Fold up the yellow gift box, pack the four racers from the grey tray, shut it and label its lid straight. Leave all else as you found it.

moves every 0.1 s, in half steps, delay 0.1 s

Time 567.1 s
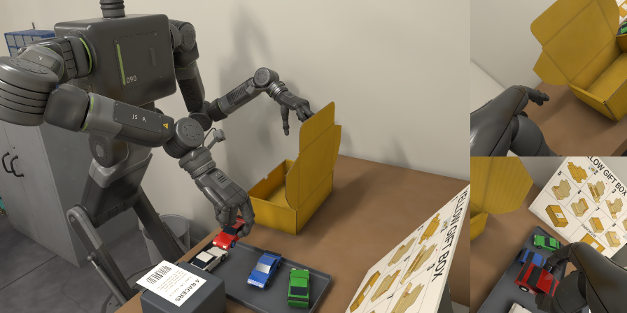C524 R493619426501600500583500444035t515522624i523572625m506572625r490542557l478540552e410535407 L546613546522594473440535572096t515512623i524394624m506393625r490460566l479460559e460614601

R555478606500498500500e588498540
R562484603e594504550 L500494500
R565496598e594512557
R568498595e591512562 Le502502501
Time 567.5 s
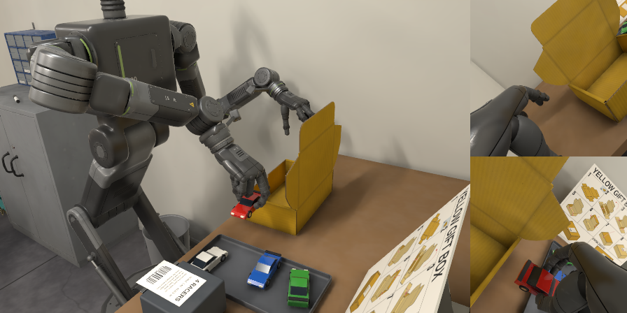C524 R503615446500600500584500445035t515522624i523572625m506572625r489542556l478541552e426534414 L546613546522594473440535572096t515512623i524394624m506393625r490460566l479460559e460615601

R570498596e589512570
R570500596e583516573
R568496595e575514576
R568502595500498500500e572518584
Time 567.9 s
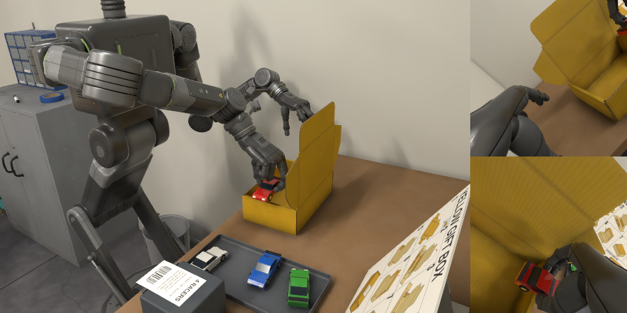C524 R515615462500600500584500445035t515522624i523572625m506572625r489542556l478541552e442537427 L546613546522594473440535572096t515512623i524394624m506393625r490460566l479460559e460614601

R568498595e566518587
R570498596e560532593
R570498596e550556594
R570498596e540574598
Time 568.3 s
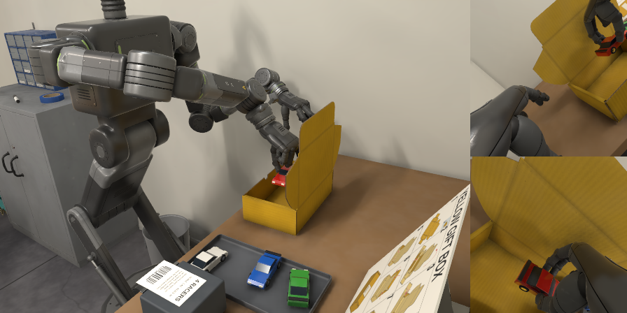C524 R530615482499600500584500446035t515522624i523572625m506572625r489542556l478541552e455541443 L546613546522594473440535572096t515512623i524394624m506393625r490460566l479460559e460615601

R552498575e526564581
R526500540e511536545
hold
R499498497
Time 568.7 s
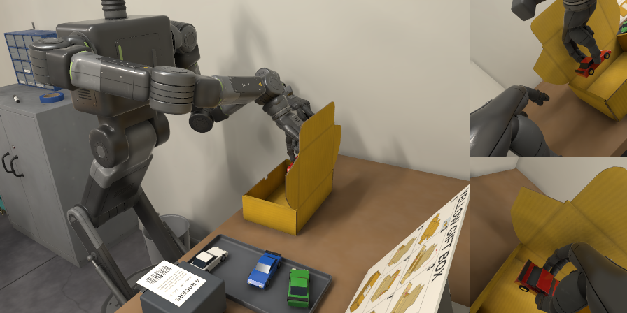C524 R541616497499600500584501446035t515522624i523572625m506572625r489542556l478541552e461552458 L546613546522594473440535572096t515512623i524394624m506393625r490460566l479460559e460615601

hold
hold
R497536501e492542507
R498574499e485584519
